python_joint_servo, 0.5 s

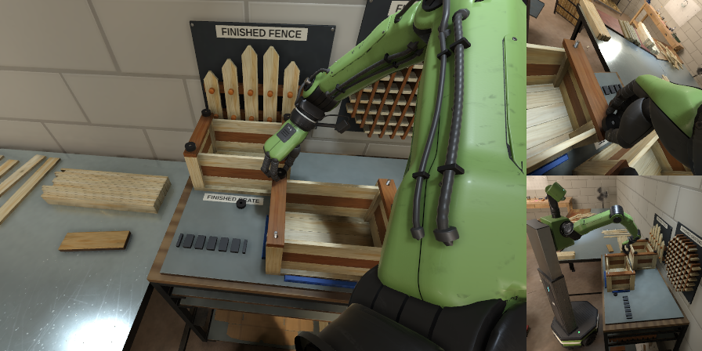R joints -46 130 92 48 55, 464 -347 1042, 9 -3 -100, 4 100 -2, 21, tips 12 29 124, 26 64 125, 7 65 125, -10 42 56. Torso joints 762. Base. Head -35 47. Camera 116 -47 1517, 56 -39 -73, -58 -82 0
arm.servo_j([-0.805, 2.272, 1.597, 0.832, 0.962])
arm.gripper.move(0.021)
arm.move_thumb(0.012, 0.029, 0.124)
arm.move_index(0.026, 0.064, 0.125)
arm.move_middle(0.007, 0.065, 0.125)
arm.move_ring(-0.010, 0.042, 0.056)
torso.move(0.762)
base.move(0.000, 0.000, 0.000)
head.move(-0.614, 0.819)

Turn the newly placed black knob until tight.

arm.servo_j([-0.770, 2.216, 1.633, 0.727, 1.261])
arm.gripper.move(0.006)
arm.move_thumb(0.023, 0.068, 0.105)
arm.move_index(0.021, 0.043, 0.117)
arm.move_middle(0.005, 0.046, 0.116)
arm.move_ring(-0.010, 0.043, 0.056)
